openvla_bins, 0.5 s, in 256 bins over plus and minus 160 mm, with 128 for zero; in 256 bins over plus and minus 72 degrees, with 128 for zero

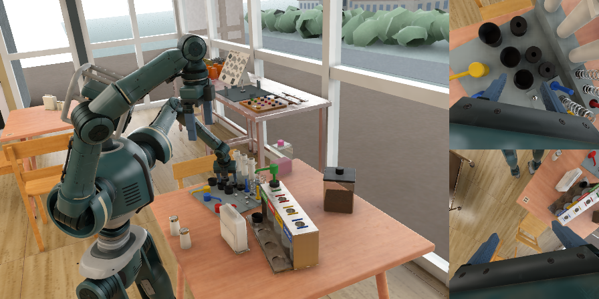R -63 -58 1033, 8 92 38, 30 -39 87, 110. L 14 153 1975, 13 71 69, 99 -1 -17, 70. Base. Camera 1804, -8 -92 -38

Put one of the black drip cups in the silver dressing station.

128 128 128 128 128 128 255 131 143 137 128 128 127 162 128 128 128
